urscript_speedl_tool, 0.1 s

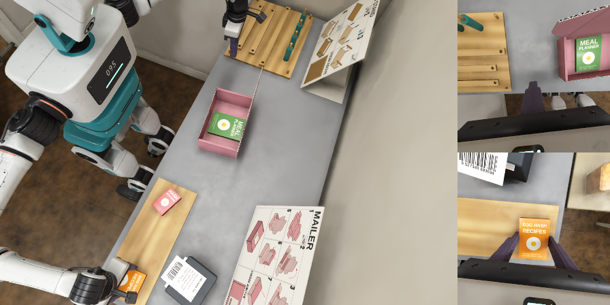R -280 938 -56, 0 100 0, -45 0 -89, 77. L 58 798 743, 0 100 0, -28 0 -96, 0. Base. Camera 959, 5 92 38, 100 -5 0

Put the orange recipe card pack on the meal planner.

speedl(in_tool([0.000, 0.000, -0.010, 0.00, 0.00, 0.00]), a=5) # right
rq_move(122) # right
speedl(in_tool([0.000, 0.000, 0.000, 0.00, 0.00, 0.00]), a=5) # left
rq_move(254) # left
set_base([0.000, 0.000, 0.00])
